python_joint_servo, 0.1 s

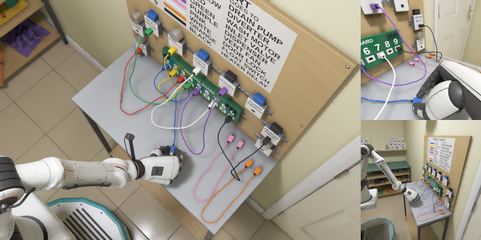R joints 15 19 134 19 -29 55, 637 -129 41, 55 31 -78, 47 -88 -2, 2, tips 21 49 177, 22 82 178, 9 64 89, -15 61 79, -31 60 72. Torso joints 493. Base. Camera 362 -459 1368, 27 27 -92, 69 -72 -1
arm.servo_j([0.264, 0.336, 2.344, 0.339, -0.501, 0.954])
arm.gripper.move(0.002)
arm.move_thumb(0.021, 0.049, 0.177)
arm.move_index(0.022, 0.082, 0.178)
arm.move_middle(0.009, 0.064, 0.089)
arm.move_ring(-0.015, 0.061, 0.079)
arm.move_little(-0.031, 0.060, 0.072)
torso.move(0.493)
base.move(0.000, 0.000, 0.000)

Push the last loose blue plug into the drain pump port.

arm.servo_j([0.162, 0.320, 2.371, 0.703, -0.552, 0.785])
arm.gripper.move(0.000)
arm.move_thumb(0.023, 0.067, 0.171)
arm.move_index(0.025, 0.064, 0.172)
arm.move_middle(0.009, 0.063, 0.089)
arm.move_little(-0.030, 0.059, 0.073)
